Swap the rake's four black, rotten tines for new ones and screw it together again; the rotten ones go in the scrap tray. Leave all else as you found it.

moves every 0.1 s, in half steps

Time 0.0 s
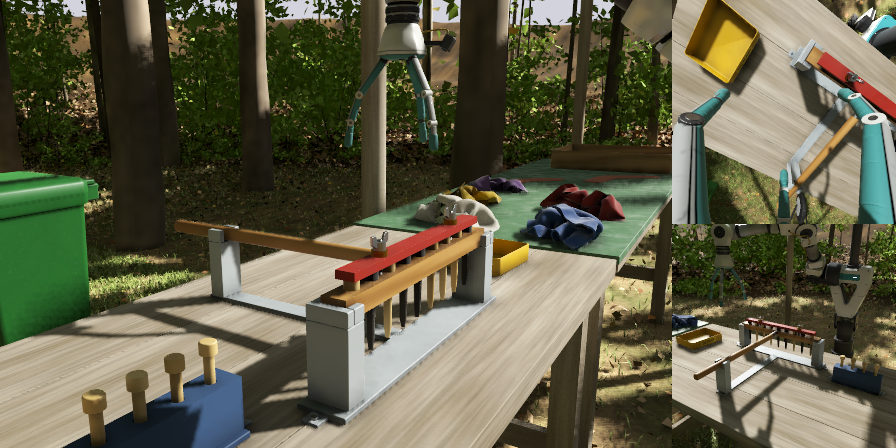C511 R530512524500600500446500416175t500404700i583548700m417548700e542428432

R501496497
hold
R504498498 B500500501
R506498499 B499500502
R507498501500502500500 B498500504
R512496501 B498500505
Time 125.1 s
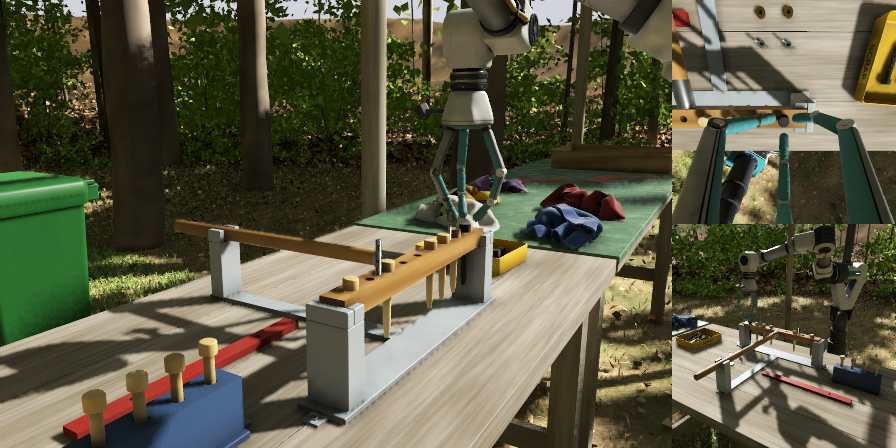C511 R555542499500600500590500544030t500479700i518511700m482510699e529443413

R504526498
hold
hold
hold
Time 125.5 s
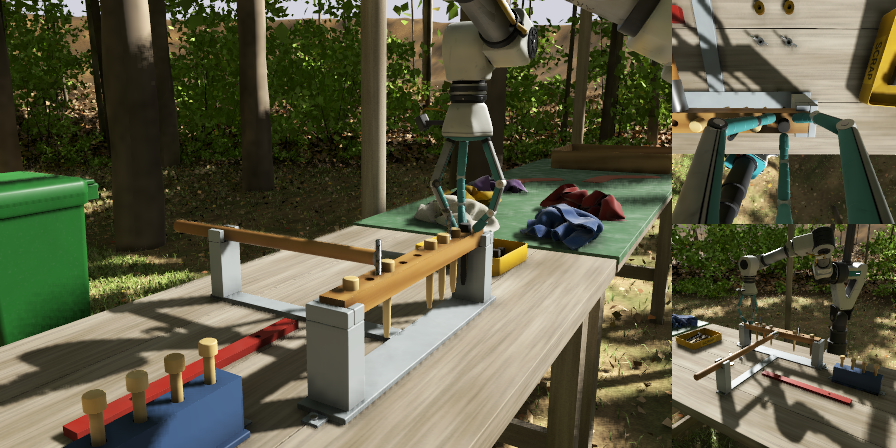C511 R555546499500600500590500544030t500479700i518511700m482510699e529444414

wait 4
R504498498
hold
hold
R505498498t500505500i495497500m504498500
hold
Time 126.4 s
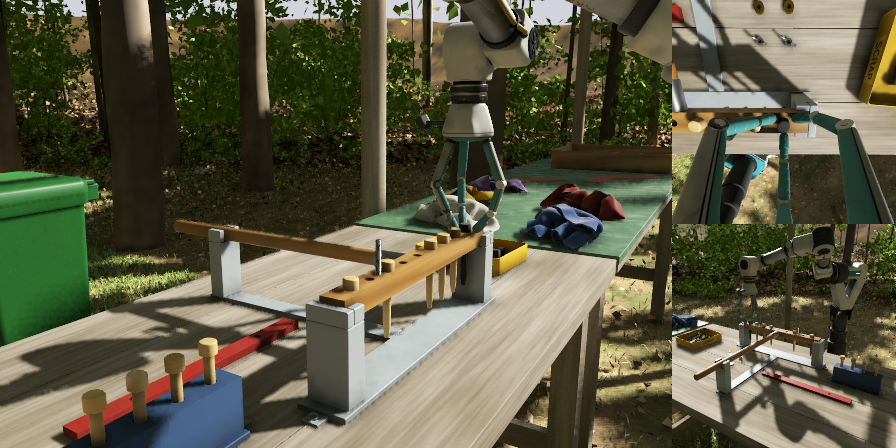C511 R555546499500600500590500544025t500481700i516510700m484510699e529444414

R505498496t500506500m504498500
Rt500505500i495497500m504497500
Rt500505500m504497500
R504494498t500501500i499499500m500499500
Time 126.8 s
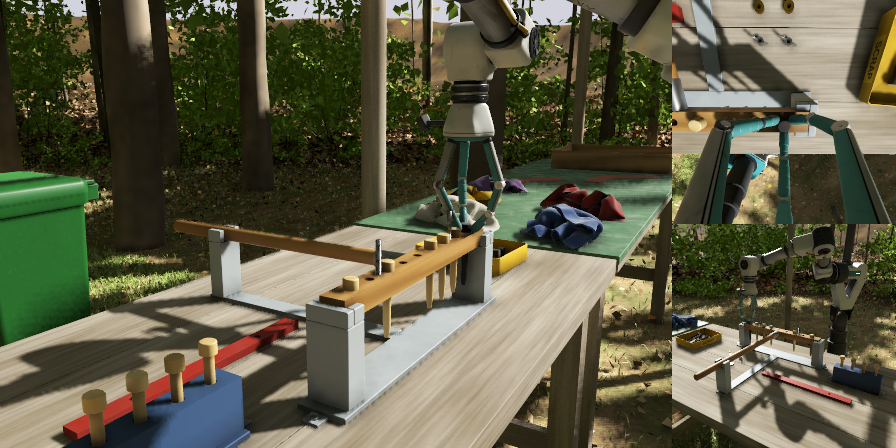C511 R555546498500600500590500544017t500486700i513508700m487508700e529443414

R504478498t500506498i492495497m507496497
R504456498t500512495i485491493m514492494
R504418498t500514494i483490492m517491493
R504386498t500513495i483490493
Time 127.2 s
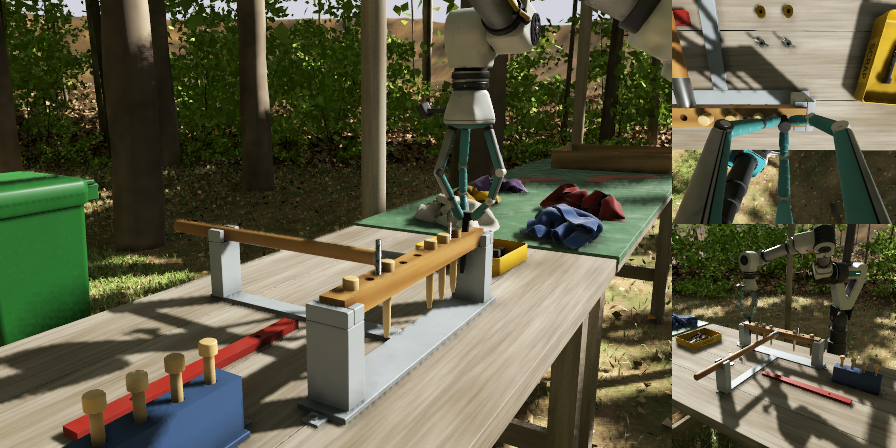C511 R555539498500600500590500544015t500488699i512507699m487507699e530442413

R504364498m517491493
R505356502501502502500i483489493m517490493e519466488
R512372517504510505500m518490493
R518396536507520510500t500513496i482489492
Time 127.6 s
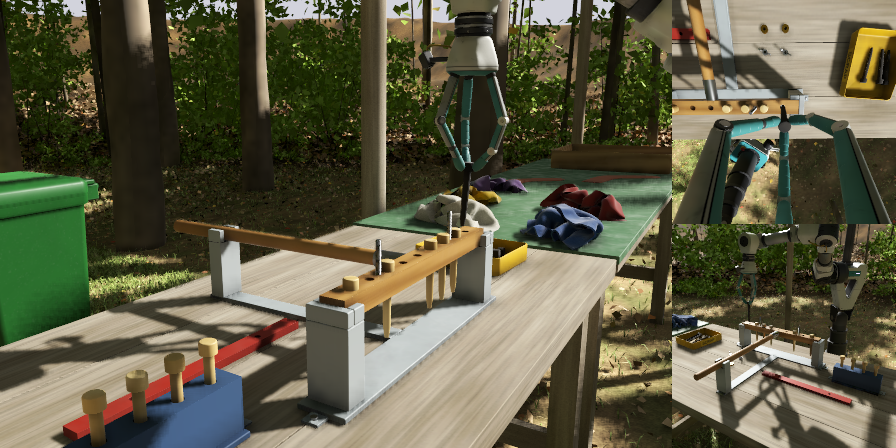C511 R555520499499600501590500543014t500488699i512507699m488507699e533436409

R530432563512530517500i481489492
R538462588512538523500
R542490595513538525500t500514495m519490492
R541512593513538525500
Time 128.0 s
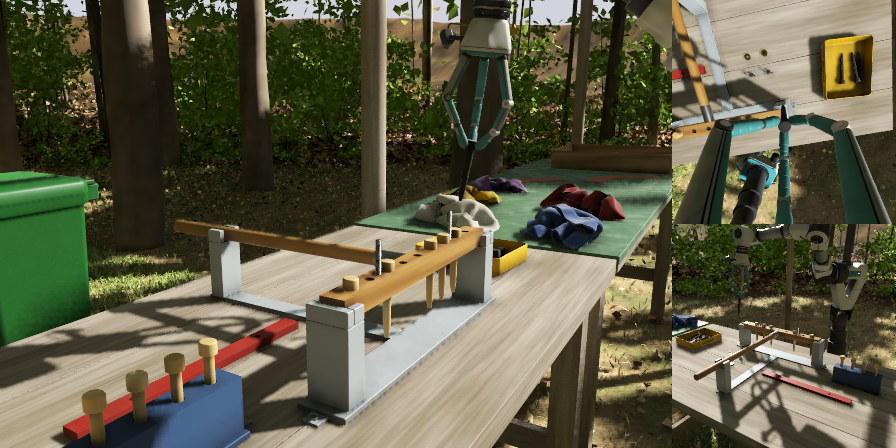C511 R559512511490599508596508527014t500488699i512507699m488507699e537432418

R542538595514540527500
R544558601514544531500
R548576610512550536500
R551584617511552539500
